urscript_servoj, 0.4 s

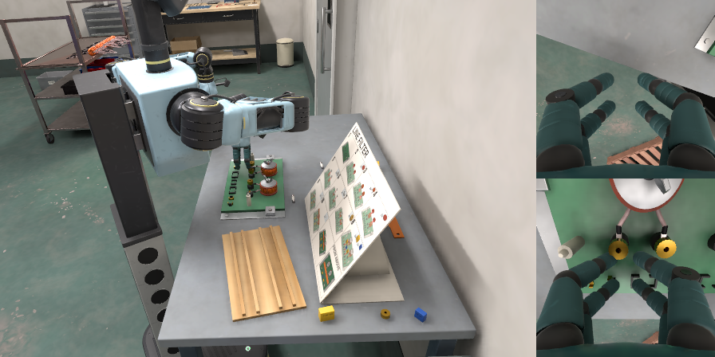R joints 79 -7 -102 92 -102 79 40, 301 127 48, 1 0 -100, -48 -88 -1, 16, tips 18 -16 131, 19 16 131, -19 16 131, -19 -15 131. L joints 118 111 -117 134 -97 96 -74, 298 404 148, 0 0 -100, -16 -99 0, 25, tips 19 20 131, 19 -20 131, -19 -20 131, -19 20 131. Torso joints 749. Base. Camera -151 -980 713, 38 76 -53, 88 -47 -6
servoj([1.3743, -0.1235, -1.7867, 1.6124, -1.7856, 1.3864, 0.7062]) # right
rq_move(219) # right
set_thumb([0.018, -0.016, 0.131]) # right
set_index([0.019, 0.016, 0.131]) # right
set_middle([-0.019, 0.016, 0.131]) # right
set_ring([-0.019, -0.015, 0.131]) # right
servoj([2.0551, 1.9310, -2.0374, 2.3321, -1.6980, 1.6816, -1.2965]) # left
rq_move(199) # left
set_thumb([0.019, 0.020, 0.131]) # left
set_index([0.019, -0.020, 0.131]) # left
set_middle([-0.019, -0.020, 0.131]) # left
set_ring([-0.019, 0.020, 0.131]) # left
set_torso([0.749])
set_base([0.000, 0.000, 0.0000])

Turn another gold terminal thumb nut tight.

servoj([1.3670, -0.1877, -1.7793, 1.5106, -1.7706, 1.3931, 0.6691]) # right
rq_move(224) # right
set_thumb([0.019, -0.014, 0.131]) # right
set_index([0.019, 0.015, 0.131]) # right
set_ring([-0.019, -0.016, 0.131]) # right
servoj([2.0546, 1.9382, -2.0354, 2.3333, -1.6995, 1.6828, -1.3024]) # left
set_middle([-0.019, -0.020, 0.130]) # left
set_base([0.000, 0.000, -0.0003])
